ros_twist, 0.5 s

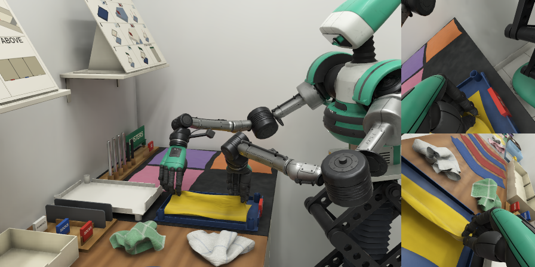R 591 -34 61, 1 -1 -100, 26 96 0, 0, tips 16 57 121, 23 67 126, 3 63 124, -12 60 122, -28 62 109. L 389 39 58, -1 0 -100, 27 96 0, 0, tips 12 -37 123, 21 -46 124, 3 -47 126, -13 -47 121, -28 -49 109. Base. Camera 582 1177 556, -5 -97 -25, -100 5 0

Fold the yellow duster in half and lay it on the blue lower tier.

right_twist: {linear: {x: -0.004, y: -0.016, z: -0.031}, angular: {x: 0.00, y: 0.00, z: 0.00}}
right_gripper: {position: 0.000}
right_thumb: {thumb_x: 0.000, thumb_y: 0.000, thumb_z: 0.000}
right_index: {index_x: 0.000, index_y: 0.000, index_z: 0.000}
right_middle: {middle_x: 0.000, middle_y: 0.000, middle_z: 0.000}
right_ring: {ring_x: 0.000, ring_y: 0.000, ring_z: 0.000}
right_little: {little_x: 0.000, little_y: 0.000, little_z: 0.000}
left_twist: {linear: {x: -0.004, y: -0.015, z: -0.028}, angular: {x: 0.00, y: 0.00, z: 0.00}}
left_gripper: {position: 0.000}
left_thumb: {thumb_x: 0.000, thumb_y: 0.000, thumb_z: 0.000}
left_index: {index_x: 0.000, index_y: 0.000, index_z: 0.000}
left_middle: {middle_x: 0.000, middle_y: 0.000, middle_z: 0.000}
left_ring: {ring_x: 0.000, ring_y: 0.000, ring_z: 0.000}
left_little: {little_x: 0.000, little_y: 0.000, little_z: 0.000}
cmd_vel: {linear: {x: 0.000, y: 0.000}, angular: {z: 0.000}}
